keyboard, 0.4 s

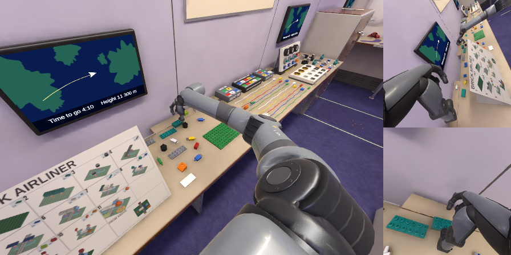R -81 545 688, -16 97 -16, -51 6 86, 30, tips 17 15 108, 27 78 109, 6 44 75, -13 40 67. L -530 184 68, -1 100 0, -25 0 -97, 25, tips 18 -18 107, 27 -75 109, 6 -44 75, -13 -40 67. Base. Head -40 42. Camera 1383, 0 67 74, 100 0 0

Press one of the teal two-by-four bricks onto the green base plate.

R> a1 w2 q1 j1
